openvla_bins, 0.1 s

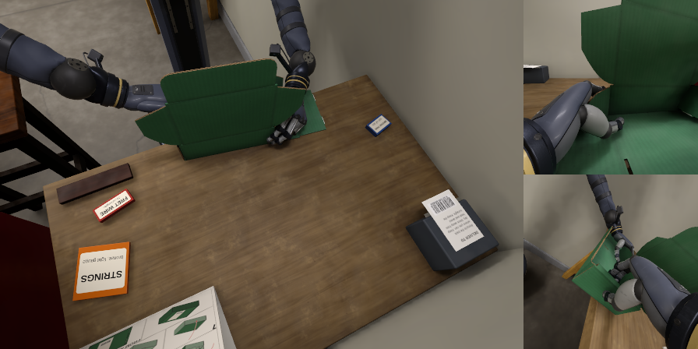R -207 -135 675, 25 48 84, 92 -38 -6, 16, tips 15 33 123, 23 65 125, 6 63 124, -10 42 56, -22 41 51. L 19 -104 713, -62 75 25, -37 -55 75, 32, tips 24 -26 123, 23 -74 125, 7 -72 125, -10 -40 65, -22 -39 58. Base. Camera 631, 5 -39 -92

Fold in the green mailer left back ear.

124 134 125 128 126 123 3 128 127 129 128 129 128 128 128 128 128 128 128 128 128 128 125 128 128 129 126 125 104 128 128 128 128 128 128 128 128 128 128 128 128 128 128 128 128 128 128
